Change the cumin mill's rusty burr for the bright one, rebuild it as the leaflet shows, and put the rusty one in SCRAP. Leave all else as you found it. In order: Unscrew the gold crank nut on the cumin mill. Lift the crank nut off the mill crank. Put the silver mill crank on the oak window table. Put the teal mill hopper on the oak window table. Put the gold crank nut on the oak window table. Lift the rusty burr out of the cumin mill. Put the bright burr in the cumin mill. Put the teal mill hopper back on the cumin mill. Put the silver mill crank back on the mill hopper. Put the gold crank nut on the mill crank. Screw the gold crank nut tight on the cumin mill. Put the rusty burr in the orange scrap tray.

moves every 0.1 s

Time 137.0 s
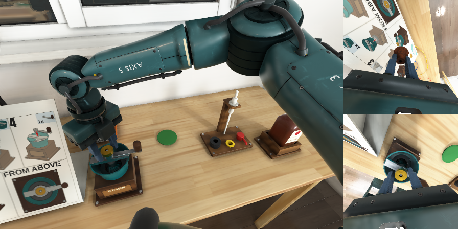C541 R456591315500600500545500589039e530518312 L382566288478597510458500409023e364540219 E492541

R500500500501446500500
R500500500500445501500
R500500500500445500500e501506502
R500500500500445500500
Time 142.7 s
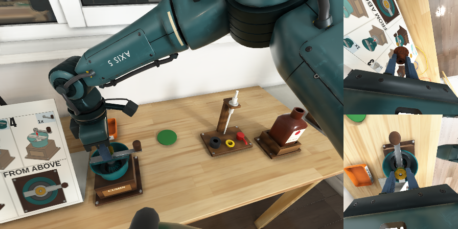C541 R456591315500600500535500406029e525505304 L382566288478597510458500409023e364540219 E492541

hold
R500500500500500500500
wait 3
R500500500500499500510
hold
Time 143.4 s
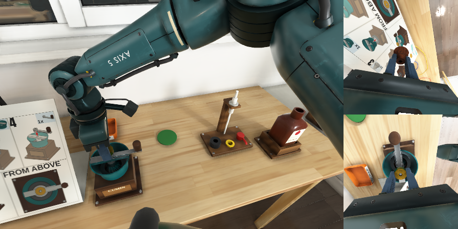C541 R456591314499600500535500406030e525505304 L382566288478597510458500409023e364540219 E492541

R500500500500500500500
hold
R500500500500499500500
R500500501500484499500
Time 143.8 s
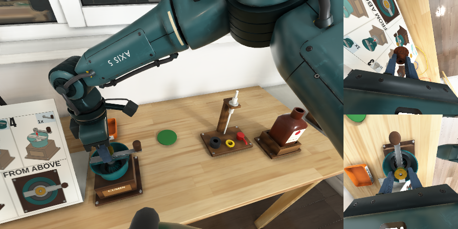C541 R456591314499600500535500406039e525505304 L382566288478597510458500409023e364540219 E492541

R501501501500463499500
R501501501500452500500
R500500500500449501500
R500500500500449501500
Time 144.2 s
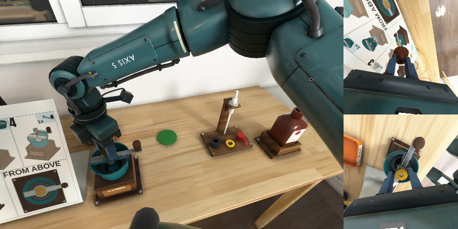C541 R456591315500600500585500448039e527510307 L382566288478597510457500409023e364540219 E492541

R500500500500449500500
R500500500501449500500
R500500500501449501500
R500500500500449500500
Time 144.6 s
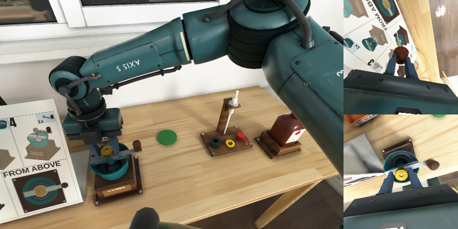C541 R456591315500600500597500523039e529515310 L382566288478597510458500409023e364540219 E492541

R500500500500449500500
R500500500500449500500e502507503
R500500500500449500500
R500500500500449501500
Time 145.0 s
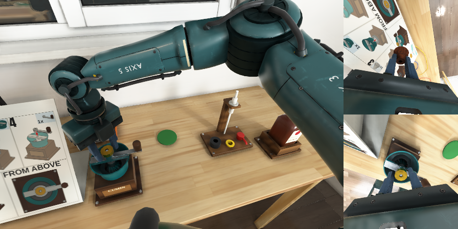C541 R456591315501600500552500585039e529519312 L382566288478597510458500409023e364540219 E492541

R500500500500449501500
R500500501501449500500
R500500500500449500500
R500500500500449500500
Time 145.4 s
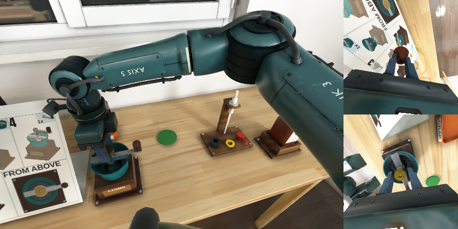C541 R456591315500600500487500599039e531523313 L382566288478597510458500409023e364540219 E492541

R500500500500449500500e501504501
R500500500500449500500
R500500500500449501500
R500500500500448501500
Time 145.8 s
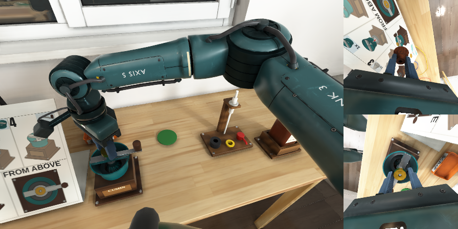C541 R456591315500600500420500561039e531526314 L382566288478597510458500409023e364540219 E492541

R500500500500449500500
R500500500501449500500
R500501499500449500500
R500500500500464500500
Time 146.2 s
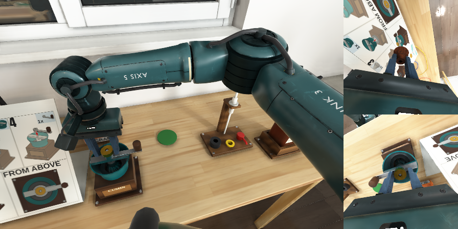C541 R456591315500600500403500477039e531529315 L382566288478597510458500409023e364540219 E492541

R500500500500486500500
hold
R500500500500500500500
hold
R500500500500500500461
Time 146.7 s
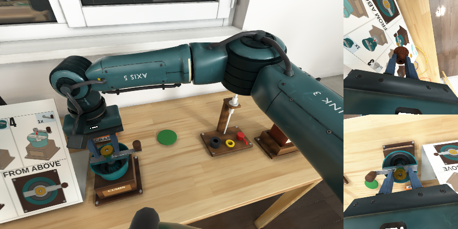C541 R456591315500600500406500465039e531529315 L382566288478597510458500409023e364540219 E492541

hold
hold
hold
R499500500500501500500
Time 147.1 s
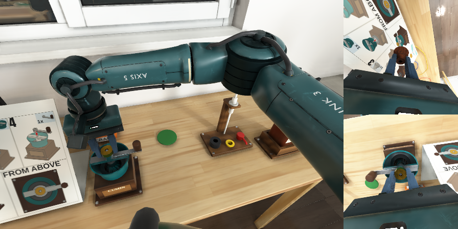C541 R456591315500600500406500465029e531529315 L382566288478597510458500409023e364540219 E492541

R499500500500516500500
R499500500500537500500e501494499
R499500499500548500500
R499500499500551500500
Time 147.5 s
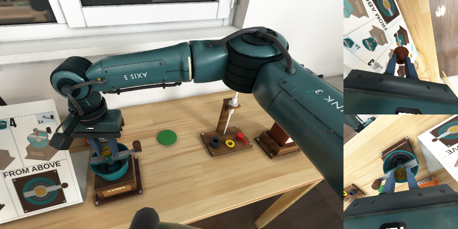C541 R456591315500600500400500510029e531527315 L382566288478597510458500409023e364540219 E492541

R499500499500552500500
R498500499500552500500
R498500500500552500500e497491497
R498500500499551500500
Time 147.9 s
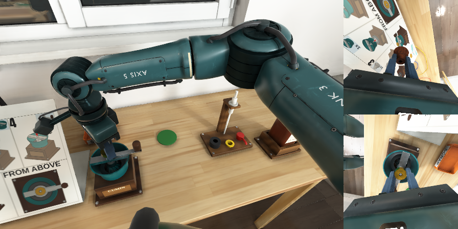C541 R456591315500600501437500577029e531524314 L382566288478597510458500409023e364540219 E492541

R498500500499552500500
R497500500499552500500
R497500500499551500500
R497500501500552500500
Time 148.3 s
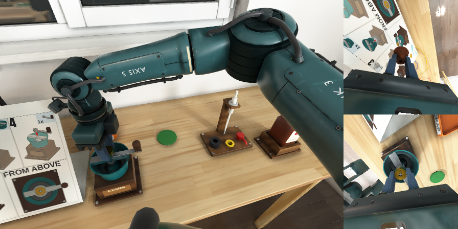C541 R456591315500600500500500600029e530521313 L382566288478597510458500409023e364540219 E492541

R497500501500552500500
R497499501500552500500
R497499502500552500500
R497499502500552500500e496488494
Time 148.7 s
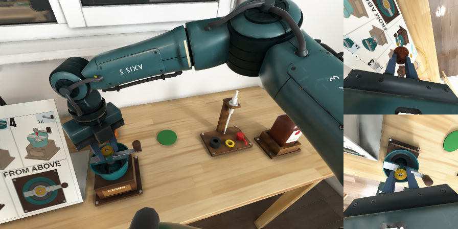C541 R456591314501600500577499564029e529518312 L382566288478597510458500409023e364540219 E492541

R498499502500552500500
R498499502500552500500
R498499503500552500500
R499499503500552500500
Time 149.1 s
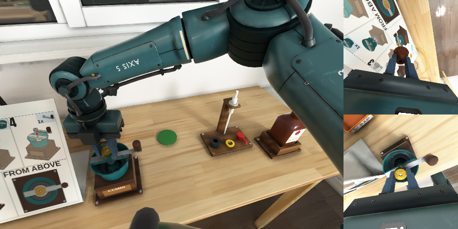C541 R456591314500600500600500491029e528513309 L382566288478597510458500409023e364540219 E492541

R500500500500493500500
hold
hold
hold
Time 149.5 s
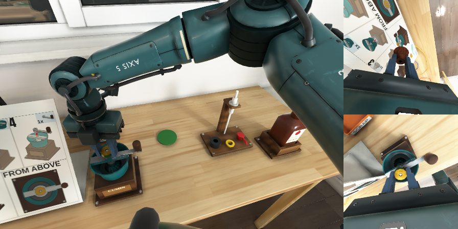C541 R456591314500600499600500496029e528513309 L382566288478597510458500409023e364540219 E492541

hold
R500500500500500500515
hold
hold
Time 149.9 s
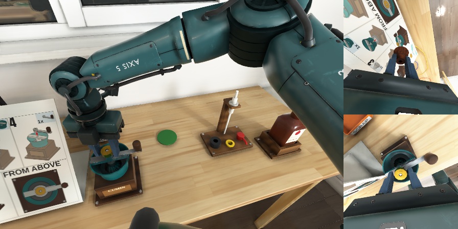C541 R456591314500600500600499496043e528513309 L382566288478597510458500409023e364540219 E492541

hold
hold
R500494500
R501488500500500500504
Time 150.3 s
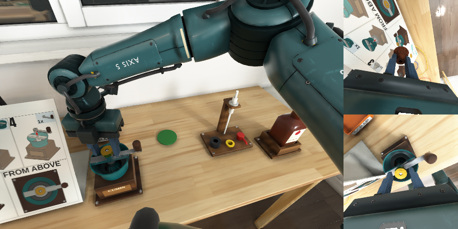C541 R456589314500600500600500496044e528513309 L382566288478597510458500409023e364540219 E492541

R505484500
R511483499
R522479498
R532474497
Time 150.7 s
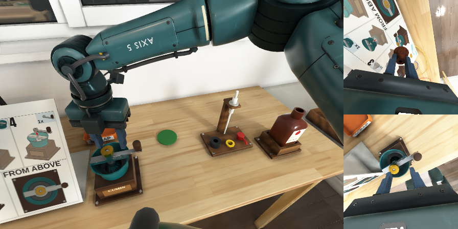C541 R464581314500600500600500496048e535508309 L382566288478597510458500409023e364540219 E492541

R539472498
R542472498
R544474498
R546477499
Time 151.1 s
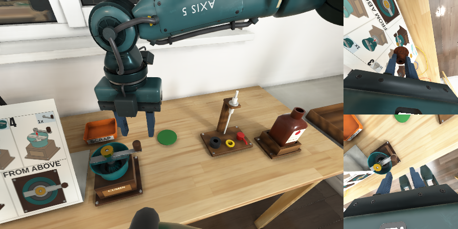C541 R482569313500600500600500496048e554500308 L382566288478597510457500409023e364540219 E492541

R547481499e548490490
R549485500500500500500e549493487
R551492501
R551499501
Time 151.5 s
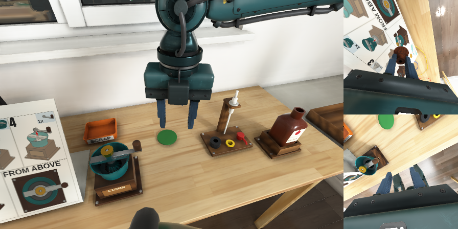C541 R504563313499600500600501496048e576497303 L382566288478597510457500409023e364540219 E492541

R551506501
R549513501
R543519501
R536524500
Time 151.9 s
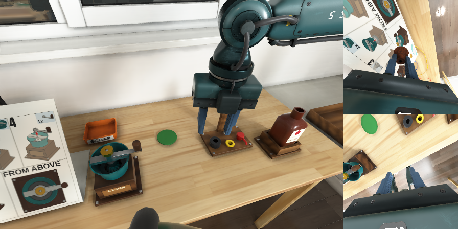C541 R523568314500600500600500496048e596504297 L382566288478597510457500409023e364540219 E492541

R523523499500499500500
R510518499e508506497
R503510500
hold
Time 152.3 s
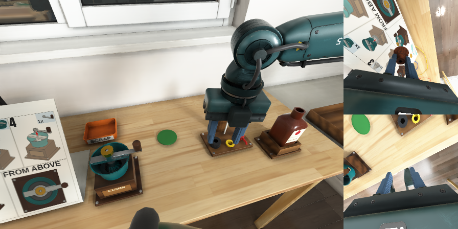C541 R529576314500600500600500497048e602508295 L382566288478597510458500409023e364540219 E492541

hold
hold
R500495500
R500489500
R500483500
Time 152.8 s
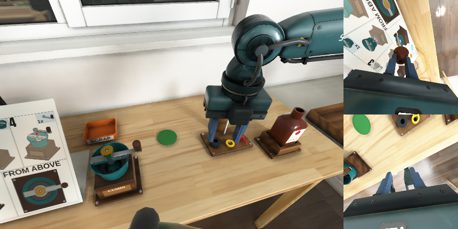C541 R529574313500600500600500497048e602508294 L382566288478597510458500409023e364540219 E492541

R500480500
R500483500
R500489500
R500494500
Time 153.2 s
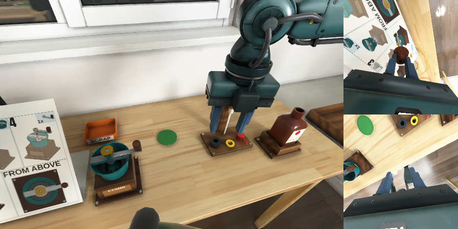C541 R529567313500600500600500497048e602506293 L382566288478597510458500409023e364540219 E492541

hold
R500500500
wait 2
B500498500
B501495500
